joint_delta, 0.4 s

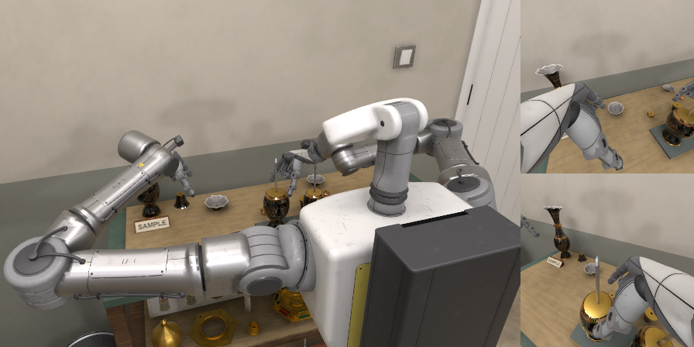R joints 78 50 -71 135 46 -65 110, 537 46 972, -9 49 -86, 98 17 0, 57, tips 10 1 134, 17 102 136, 7 47 80, -11 43 71. L joints 19 90 0 133 90 -58 62, 532 321 1035, -1 -50 -86, -100 0 0, 66, tips 10 5 134, 16 -107 135, 7 -47 80, -11 -43 71. Torso joints 608. Base. Camera -466 381 1593, 85 -23 -48, -27 -96 -3

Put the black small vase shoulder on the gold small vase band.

R528538524506562512478500t501500500m500500501r500500500 L502500500499502499499500t500500500i500499500m500500500r500500500 T499 B500500500
